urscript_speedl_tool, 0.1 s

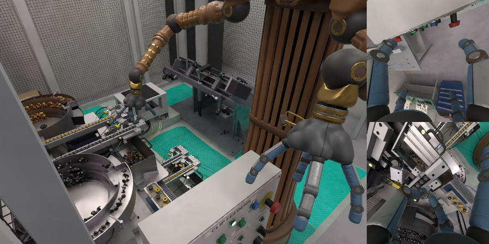R -341 823 1177, -18 97 -14, 60 0 -80, 13, tips 0 -16 179, 146 0 157, 0 17 179, -146 0 157. L 241 459 335, -23 92 -33, 40 40 83, 195, tips 0 110 179, 110 0 179, 0 -110 179, -110 0 179. Base. Camera 1220, -3 58 81, 100 5 0

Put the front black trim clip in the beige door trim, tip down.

speedl(in_tool([0.033, -0.068, 0.076, 0.00, 0.00, 0.00]), a=5) # right
rq_move(237) # right
set_thumb([0.000, 0.000, 0.000]) # right
set_index([0.000, 0.000, 0.000]) # right
set_middle([0.000, 0.000, 0.000]) # right
set_ring([0.000, 0.000, 0.000]) # right
speedl(in_tool([0.000, 0.000, 0.000, 0.00, 0.00, 0.00]), a=5) # left
rq_move(0) # left
set_thumb([0.000, 0.000, 0.000]) # left
set_index([0.000, 0.000, 0.000]) # left
set_middle([0.000, 0.000, 0.000]) # left
set_ring([0.000, 0.000, 0.000]) # left
set_base([0.000, 0.000, 0.00])
